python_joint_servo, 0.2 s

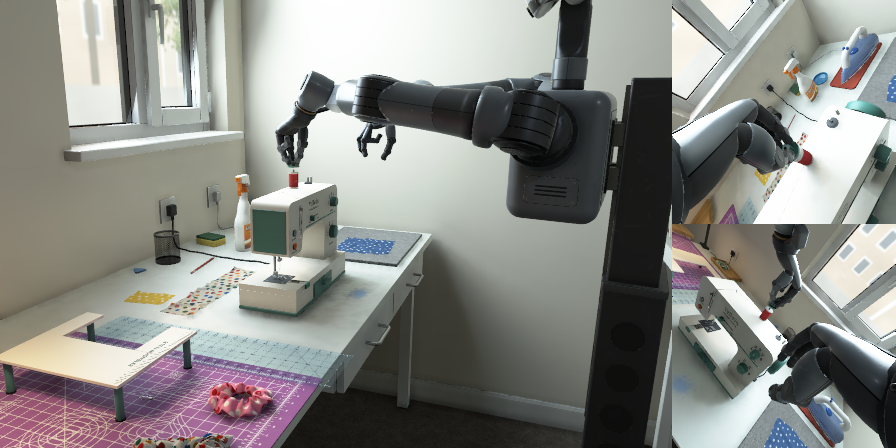R joints 69 98 -65 123 88 -39 20, 588 -250 378, 16 8 -98, 86 48 18, 39, tips 17 19 124, 26 74 125, 6 75 125, -13 40 67. L joints 97 22 -80 56 75 -61 43, 749 -62 367, 0 2 -100, -96 28 0, 5, tips 17 -36 123, 25 -58 125, 6 -56 125, -14 -42 56. Torso joints 697. Base. Camera -89 1225 549, 47 -85 -23, -88 -48 1
right.servo_j([1.205, 1.709, -1.127, 2.149, 1.534, -0.673, 0.345])
right.gripper.move(0.039)
right.move_thumb(0.017, 0.019, 0.124)
right.move_index(0.026, 0.074, 0.125)
right.move_middle(0.006, 0.075, 0.125)
right.move_ring(-0.013, 0.040, 0.067)
left.servo_j([1.685, 0.382, -1.391, 0.977, 1.304, -1.065, 0.750])
left.gripper.move(0.005)
left.move_thumb(0.017, -0.036, 0.123)
left.move_index(0.025, -0.058, 0.125)
left.move_middle(0.006, -0.056, 0.125)
left.move_ring(-0.014, -0.042, 0.056)
torso.move(0.697)
base.move(0.000, 0.000, 0.000)

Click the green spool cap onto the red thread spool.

right.move_middle(0.006, 0.074, 0.125)
left.servo_j([1.679, 0.382, -1.393, 0.982, 1.299, -1.060, 0.755])
left.gripper.move(0.000)
left.move_thumb(0.019, -0.054, 0.117)
left.move_index(0.024, -0.049, 0.122)
left.move_middle(0.006, -0.048, 0.121)
left.move_ring(-0.013, -0.042, 0.057)
